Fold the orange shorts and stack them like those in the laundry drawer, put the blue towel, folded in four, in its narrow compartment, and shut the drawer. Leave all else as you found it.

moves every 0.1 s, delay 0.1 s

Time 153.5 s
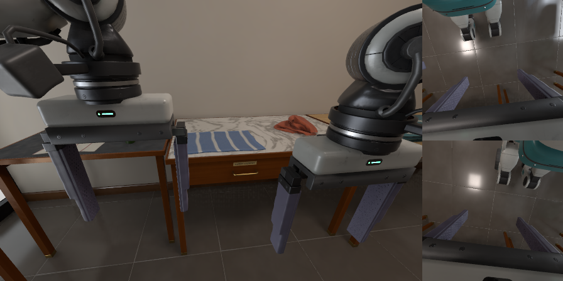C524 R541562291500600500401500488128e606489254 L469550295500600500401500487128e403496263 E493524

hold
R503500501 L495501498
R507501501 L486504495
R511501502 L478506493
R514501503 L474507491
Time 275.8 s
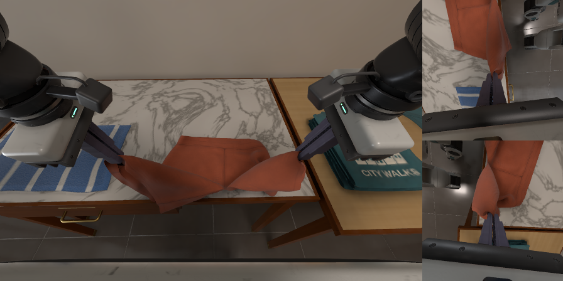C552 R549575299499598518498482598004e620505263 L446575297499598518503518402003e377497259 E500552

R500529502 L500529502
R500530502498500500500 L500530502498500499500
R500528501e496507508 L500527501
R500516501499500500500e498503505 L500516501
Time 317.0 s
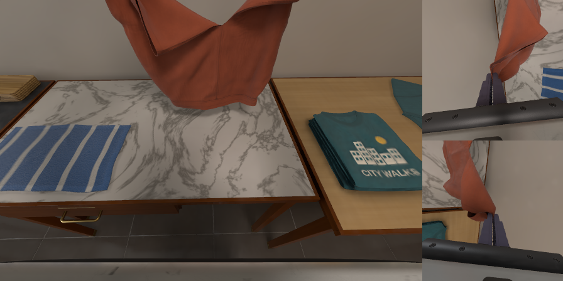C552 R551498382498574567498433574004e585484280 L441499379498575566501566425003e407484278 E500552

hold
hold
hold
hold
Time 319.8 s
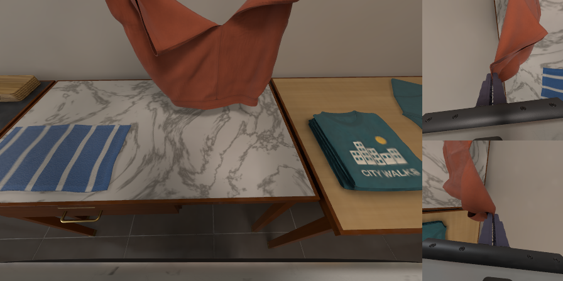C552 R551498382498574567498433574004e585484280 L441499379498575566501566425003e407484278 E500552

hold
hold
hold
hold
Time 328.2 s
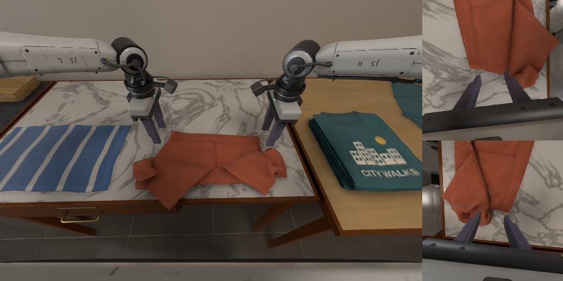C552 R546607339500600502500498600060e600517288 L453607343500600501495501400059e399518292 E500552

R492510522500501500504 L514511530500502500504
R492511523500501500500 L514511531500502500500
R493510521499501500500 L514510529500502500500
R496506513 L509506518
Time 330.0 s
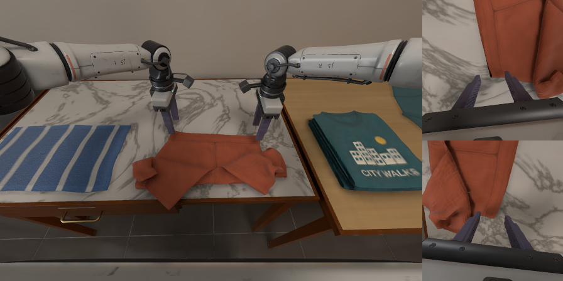C552 R542615351500600500502500600064e587524296 L461615359500600500492500400063e418528301 E500552

R500521500 L500520500500501500500e503508500
R500520500501499501500 L500520500e504508500
R499517500 L500517500e504508501
R500514500500500500500 L500514500
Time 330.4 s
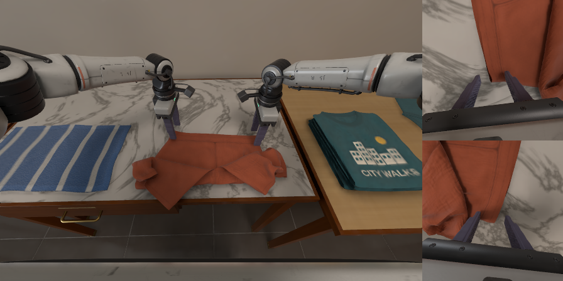C552 R542624351500600500501500600064e587529297 L461623359500600500491500400063e420532301 E500552

R500508499 L500508500
hold
hold
hold
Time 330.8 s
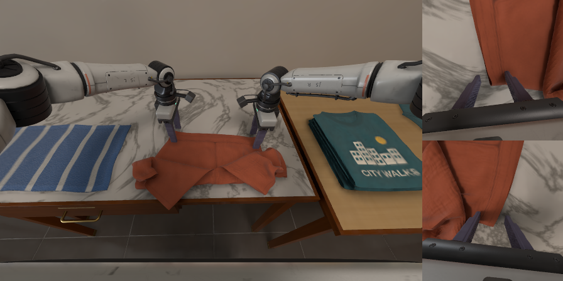C552 R542627351500600500501500600064e586530297 L461627359500600500491500400063e421534301 E500552

R500500501
hold
L500499500
hold
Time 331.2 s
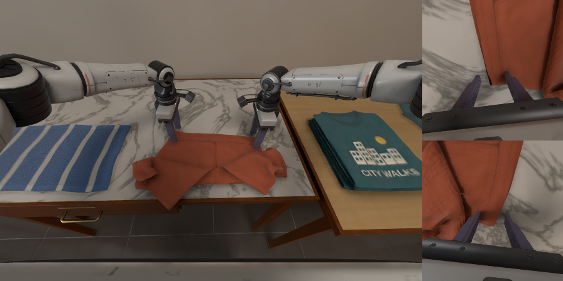C552 R542627351500600500501500600064e586531297 L461627359500600500491500400063e421534301 E500552

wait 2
R500501500 L500501500
R500502500 L500502500
R500504500 L500503500
R500504500 L500504500
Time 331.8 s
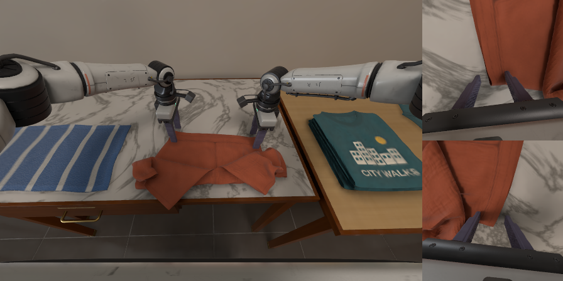C552 R542628351500600500501500600064e586531297 L461627359500600500491500400063e421534301 E500552

R500504500 L500504500
R500504500 L500503500
R500504499500500500487 L500503500500500500487
hold
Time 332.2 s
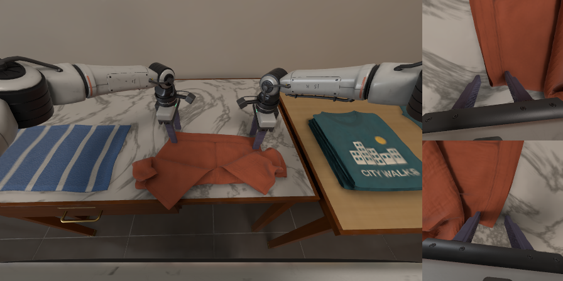C552 R542629351500600500501500600064e585532298 L461629359500600500491500400063e421535301 E500552

hold
R500504500
hold
hold
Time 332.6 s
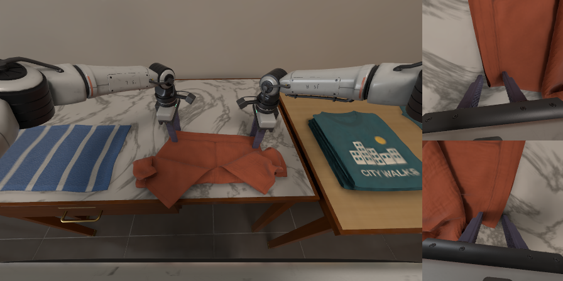C552 R542629351500600500501500600051e585532298 L461629359500600500491500400050e421535302 E500552

R500504501501500500486 L500503501500500500486
hold
R501504500500500500497
hold
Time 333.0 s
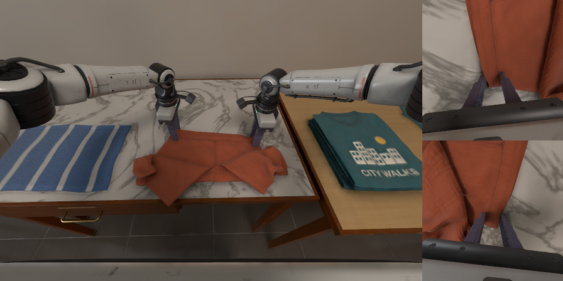C552 R542629351500600500501500600035e585532298 L461629359500600500491500400037e421536302 E500552

hold
L500504501
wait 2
R501505501501500500503
hold
R501505501500500500500
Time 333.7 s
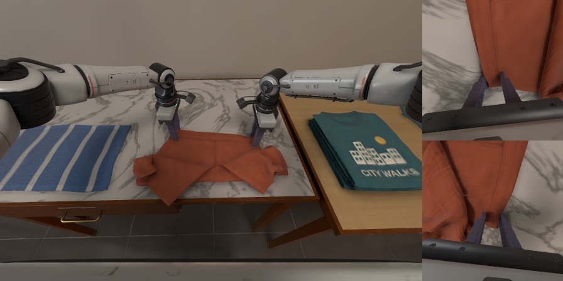C552 R542629351500600500501500600035e586532298 L461629359500600500491500400037e422536302 E500552

R501505500500500500497 L500505500
hold
R501504500 L500504500
hold
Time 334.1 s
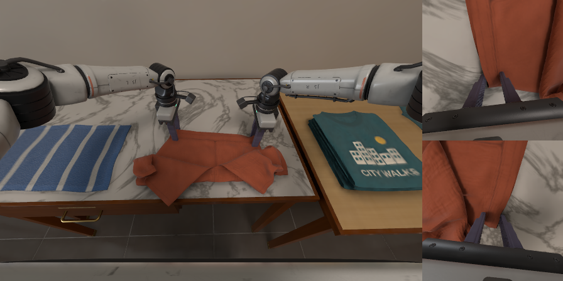C552 R542629351499600500501500600035e586532298 L461629359500600500491500400037e421536302 E500552

hold
R501505500
L500505501
R501505500500500500503
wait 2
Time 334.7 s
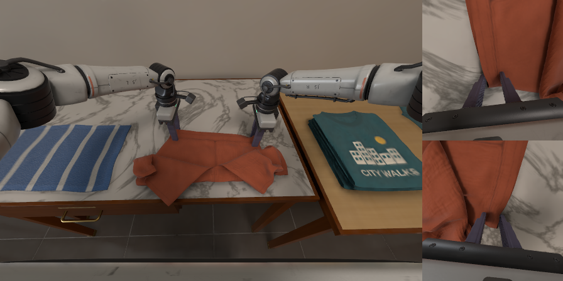C552 R542629351499600500501500600035e586532298 L461629359500600500491500400037e422536302 E500552

hold
R500505500500500500497
hold
L500504500
R501505500500500500508
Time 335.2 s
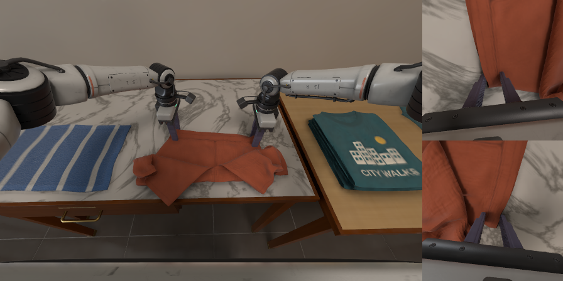C552 R542629351499600500501500600035e586532298 L461629359500600500491499400037e422536302 E500552

R501505500 L500505501
hold
R501504500
hold
R500505500500500500503
hold
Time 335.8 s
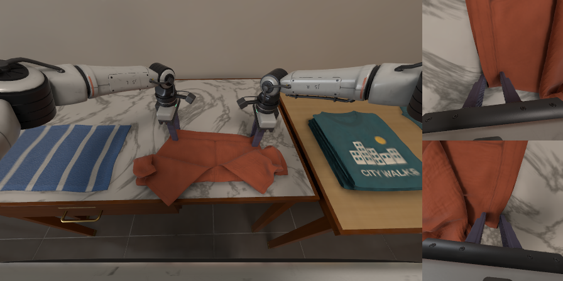C552 R542629351499600500501500600036e586532298 L461629359500600500491499400037e422536302 E500552

R500504499500500500497
hold
R501505500
R500505500499500500496
R500505500
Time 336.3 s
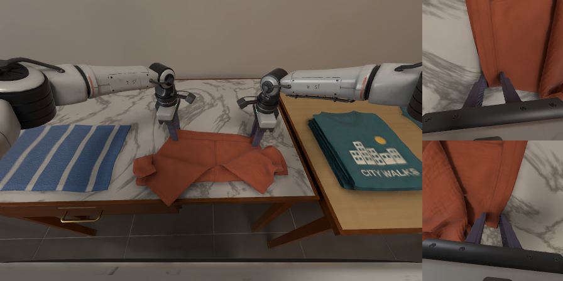C552 R542629351499600500501500600034e586532298 L461629359500600500491500400037e422536302 E500552

R500505500500500500503
hold
hold
R500504500
hold
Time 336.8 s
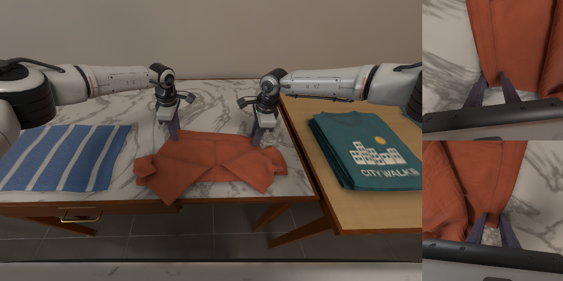C552 R542629351499600500501500600034e585532298 L461629359500600500491500400037e422536302 E500552

hold
hold
R501505500
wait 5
R500505500500500499490 L500505500500500500490
R500505500500500499490 L500505500500500500490
R501505500500500500490 L500505501501500499490
